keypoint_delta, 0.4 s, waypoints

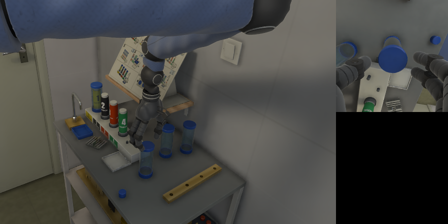R -21 640 872, 0 100 0, -67 0 -74, 71, tips 0 -48 177, 15 45 178, -15 46 178. Base. Camera 814, 4 51 86, 100 -8 0

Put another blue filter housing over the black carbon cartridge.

R500522500494500493506500507t500505500i500495500m500495500 B500500500
